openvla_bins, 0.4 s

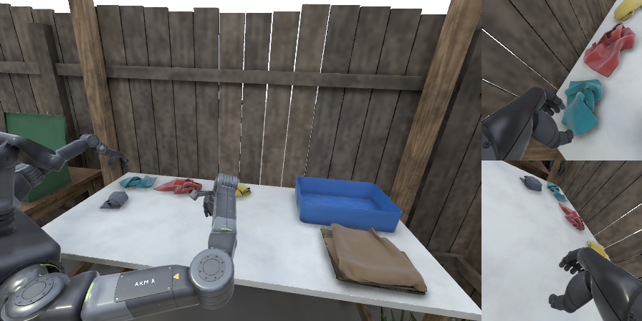R -118 231 879, -4 94 35, -45 -33 83, 58, tips 15 10 124, 21 83 125, 4 83 125, -13 83 122, -28 86 109. L -708 48 1290, 0 92 39, -63 31 -72, 44, tips 15 -17 125, 21 -76 125, 4 -76 125, -12 -77 121, -27 -79 109. Base. Camera 641, 4 -94 -35

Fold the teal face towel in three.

128 128 128 128 128 128 154 128 128 128 128 128 128 128 128 128 128 128 128 128 128 128 127 128 129 126 130 130 117 128 128 128 128 128 128 128 128 128 128 128 128 128 128 128 128 128 128
